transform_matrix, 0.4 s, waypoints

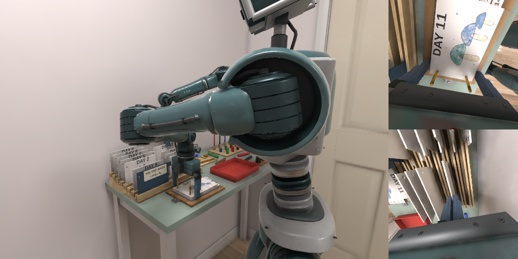R 485 -351 140, 0 -1 -100, 89 -45 0, 3. L 321 -138 33, 1 1 -100, -88 48 0, 110. Base. Camera 62 627 452, 27 -93 -23, -96 -28 -1
right matrix: 0.446 0.895 -0.004 0.485 0.895 -0.446 -0.005 -0.351 -0.007 -0.002 -1.000 0.140; gripper: 0.003
left matrix: -0.484 -0.875 0.007 0.321 -0.875 0.484 0.008 -0.138 -0.011 -0.002 -1.000 0.033; gripper: 0.110
base: 0.000 0.000 0.000

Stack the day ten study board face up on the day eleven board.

right matrix: 0.444 0.896 -0.005 0.485 0.896 -0.444 -0.005 -0.351 -0.007 -0.002 -1.000 0.141; gripper: 0.000
left matrix: -0.484 -0.875 0.007 0.321 -0.875 0.484 0.006 -0.138 -0.008 -0.004 -1.000 0.036
